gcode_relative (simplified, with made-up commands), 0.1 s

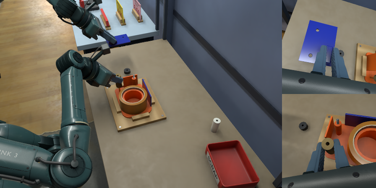R 496 29 85, 66 29 -69, 41 -91 0, 19. L 528 207 139, 68 -2 -73, 0 -100 2, 12. Base. Camera 391 -605 617, 21 69 -69, 95 -32 -3

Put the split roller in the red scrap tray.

T1 G91 G1 X0.9 Y-0.4 Z13.3 A0.0 B0.0 C0.0 S0.0
T2 G91 G1 X0.0 Y0.0 Z0.0 A0.0 B0.0 C0.0 S0.0
